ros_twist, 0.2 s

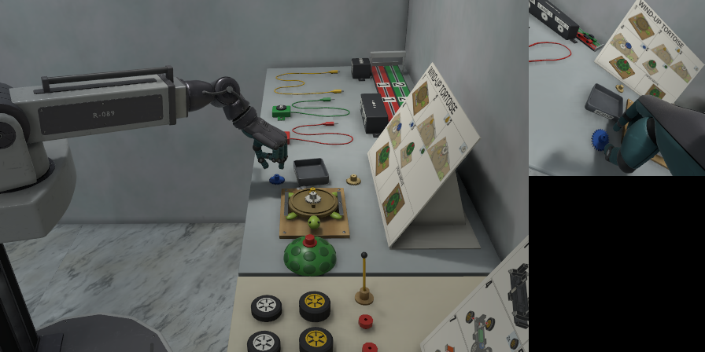R 628 115 53, 1 0 -100, 93 -36 0, 9, tips 15 28 122, 16 68 123, 6 36 87, -9 31 79, -18 32 71. Base. Camera 442 -1079 744, 11 85 -51, 99 -16 -5

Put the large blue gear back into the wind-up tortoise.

twist: {linear: {x: 0.021, y: 0.010, z: -0.099}, angular: {x: 0.00, y: 0.00, z: 0.00}}
gripper: {position: 0.006}
thumb: {thumb_x: 0.002, thumb_y: 0.023, thumb_z: 0.000}
index: {index_x: -0.005, index_y: -0.006, index_z: 0.000}
middle: {middle_x: 0.000, middle_y: 0.000, middle_z: 0.000}
ring: {ring_x: 0.000, ring_y: 0.000, ring_z: 0.000}
little: {little_x: 0.000, little_y: 0.000, little_z: 0.000}
cmd_vel: {linear: {x: 0.000, y: 0.000}, angular: {z: 0.00}}
